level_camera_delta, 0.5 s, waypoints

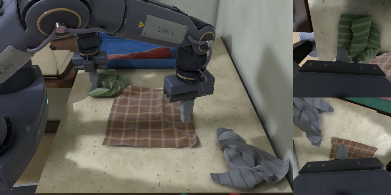R 100 492 593, 0 100 0, -95 0 -32, 0. L -182 591 891, 6 100 0, 100 -6 -1, 0. Base. Camera 611, 0 59 81, 100 0 0

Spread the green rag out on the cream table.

R500501500500500500504 L500505500500500500503 B500500500
